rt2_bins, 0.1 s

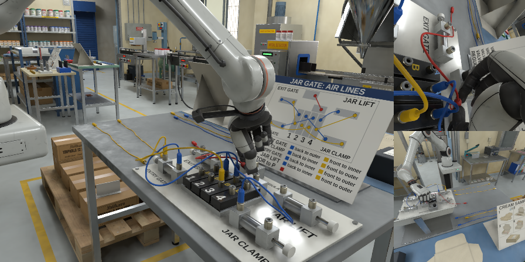R 588 -381 61, 20 -16 -97, 64 77 0, 0, tips 24 52 153, 27 80 156, 9 62 97, -14 58 87, -30 57 78. Base. Camera -2 -849 390, 63 72 -29, 76 -65 2

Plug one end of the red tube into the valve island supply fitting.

0 127 128 133 134 131 122 255 128 128 128 128 127 128 128 128 127 128 128 127 128 128 127 128 128 128
